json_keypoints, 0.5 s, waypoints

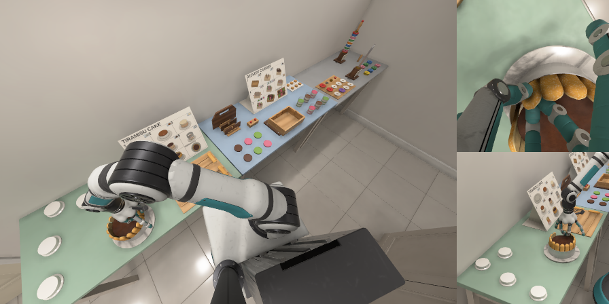R 288 537 99, 0 -6 -100, -27 96 -6, 10, tips 0 -14 147, 90 -29 144, 7 10 147, -8 10 147, -89 -29 145. Base. Camera 7 168 888, 51 -17 -84, -31 -95 0
{"arm": {"points": [288.2, 544.3, 218.6, 291.9, 522.5, 99.7, 283.6, 551.5, 98.0], "thumb": [0.0, -14.4, 147.1], "index": [89.5, -28.7, 144.5], "middle": [6.9, 9.8, 146.9], "ring": [-7.6, 10.5, 146.7], "little": [-89.3, -29.3, 144.6]}, "base": [0.0, 0.0, 0.000]}

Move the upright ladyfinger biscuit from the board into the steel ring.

{"arm": {"points": [288.5, 544.4, 217.0, 294.0, 516.1, 98.5, 282.0, 557.9, 96.0], "thumb": [0.0, -22.5, 146.1], "index": [97.5, -31.7, 140.5], "middle": [12.6, 16.8, 146.0], "ring": [-12.2, 16.5, 145.8], "little": [-97.1, -31.4, 140.6]}}
